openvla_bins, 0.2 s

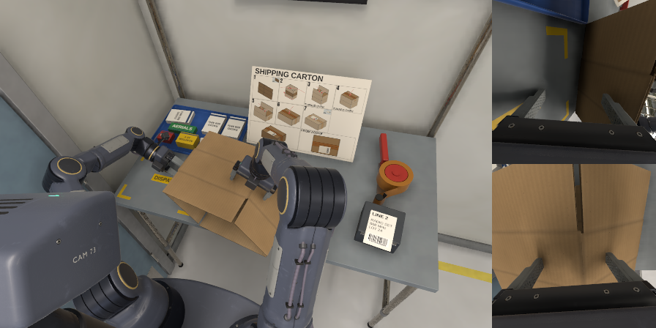R 11 70 986, -24 44 87, 85 52 -3, 110. L -223 36 1152, 82 57 9, 35 -37 -86, 99. Base. Camera 1832, -10 -60 -79

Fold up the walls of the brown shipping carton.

124 131 137 128 127 129 255 115 122 134 128 128 128 229 128 128 128
